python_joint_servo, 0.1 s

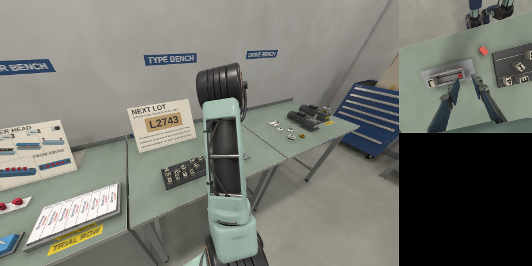R joints 16 32 -27 96 17 55 -48, 448 -306 97, 1 -1 -100, 2 100 -1, 36. Torso joints 330. Base. Camera -2 96 633, 73 -37 -58, -45 -89 0
arm.servo_j([0.277, 0.564, -0.479, 1.667, 0.301, 0.968, -0.837])
arm.gripper.move(0.036)
torso.move(0.330)
base.move(0.000, 0.000, 0.000)

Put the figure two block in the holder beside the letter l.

arm.servo_j([0.150, 0.511, -0.497, 1.759, 0.291, 0.937, -0.744])
